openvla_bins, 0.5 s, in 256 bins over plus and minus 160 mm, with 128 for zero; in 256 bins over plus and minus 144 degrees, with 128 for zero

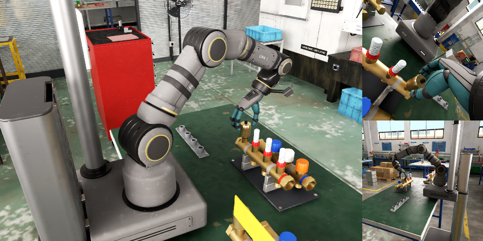R 209 15 961, 3 89 46, -95 17 -26, 44, tips 13 11 105, 20 68 106, 6 68 106. Base. Camera 620, -4 -89 -46

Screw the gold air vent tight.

128 129 128 128 128 128 108 128 132 128 128 124 128 128 124 128 128 128 128
